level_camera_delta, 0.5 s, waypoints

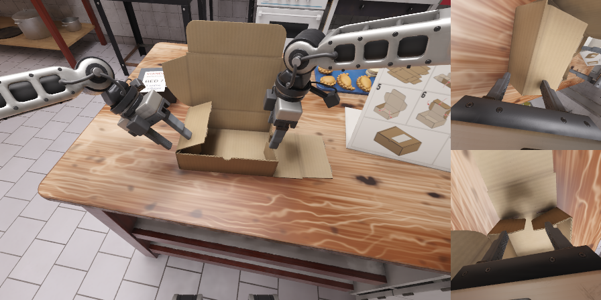R 123 388 372, -9 100 3, -10 2 -100, 76. L -119 387 343, 62 79 -5, 78 -62 -7, 63. Base. Head 0 52. Camera 472, 0 78 62, 100 0 0

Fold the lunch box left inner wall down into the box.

R506524496497500498502 L524529500502501529503 B500500500 E500499
